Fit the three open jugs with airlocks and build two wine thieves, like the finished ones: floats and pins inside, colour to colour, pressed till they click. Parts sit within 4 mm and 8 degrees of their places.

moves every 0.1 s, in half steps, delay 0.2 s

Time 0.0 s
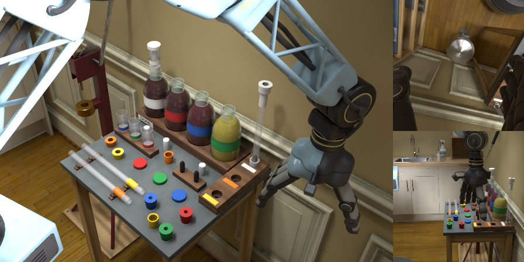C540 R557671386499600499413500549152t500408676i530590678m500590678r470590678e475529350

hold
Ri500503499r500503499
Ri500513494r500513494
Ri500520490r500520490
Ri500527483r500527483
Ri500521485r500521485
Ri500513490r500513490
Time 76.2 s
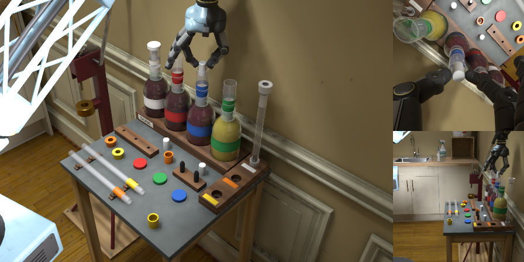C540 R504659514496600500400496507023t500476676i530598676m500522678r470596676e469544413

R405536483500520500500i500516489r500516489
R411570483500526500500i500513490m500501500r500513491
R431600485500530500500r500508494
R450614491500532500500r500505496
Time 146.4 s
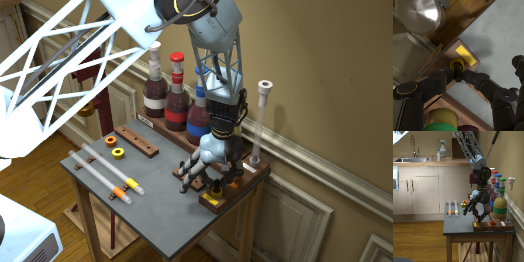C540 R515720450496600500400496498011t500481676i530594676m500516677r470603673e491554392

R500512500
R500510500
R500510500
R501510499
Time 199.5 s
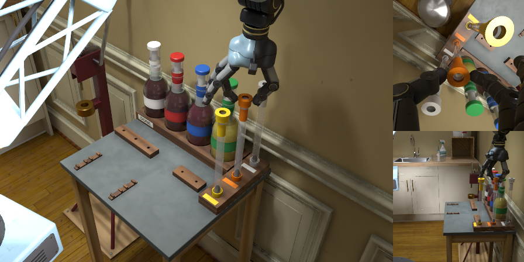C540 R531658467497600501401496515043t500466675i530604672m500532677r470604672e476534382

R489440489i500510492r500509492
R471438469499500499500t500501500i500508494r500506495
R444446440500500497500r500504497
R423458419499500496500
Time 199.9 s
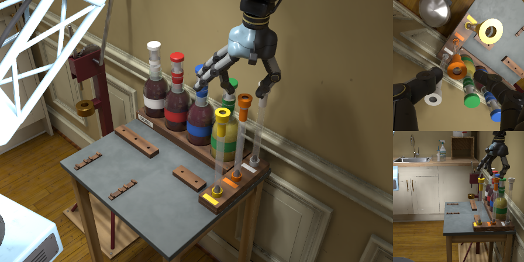C540 R530649465497600501401497515051t500462676i530621660m500536678r470622659e470528378

R417474410
R428490424499500499500
R448496444
R467496465
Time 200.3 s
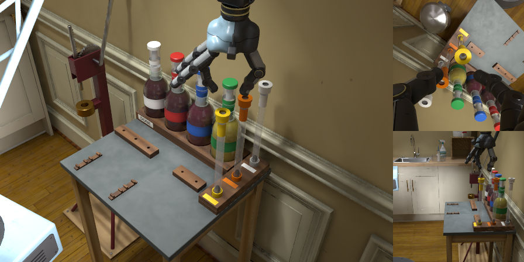C540 R514641449500600500401500515050t500462676i530624657m500536678r470625657e451515367

hold
R497502497
hold
hold
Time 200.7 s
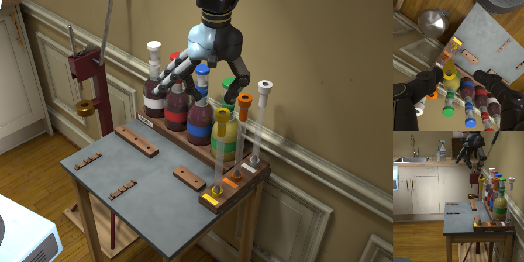C540 R509641443500600500401500515050t500462676i530624657m500536678r470625657e446512365

hold
hold
hold
hold
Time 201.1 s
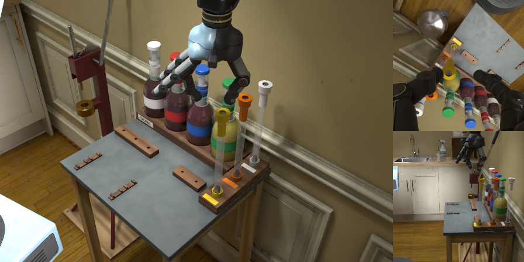C540 R509641443500600500401500515050t500462676i530624657m500536678r470625657e446512365

hold
hold
hold
hold
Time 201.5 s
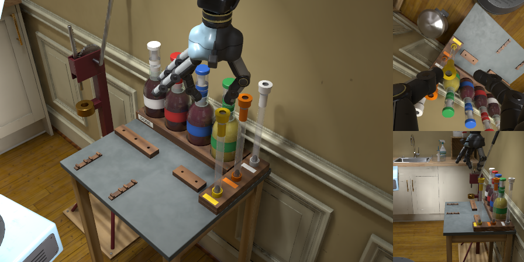C540 R509641443500600500401500515050t500462676i530624657m500536678r470625657e446512365

done
